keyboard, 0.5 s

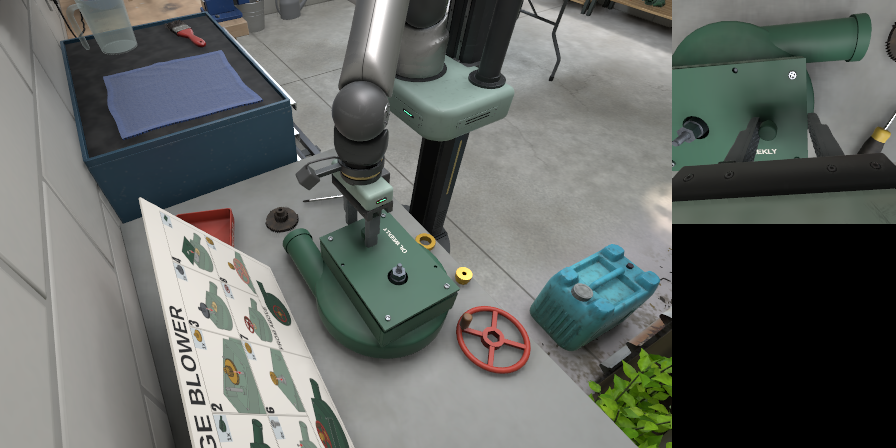R 35 503 446, 3 100 -5, -49 6 87, 54. Camera 629, -1 74 67, 100 2 0

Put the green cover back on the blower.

> f4 x10
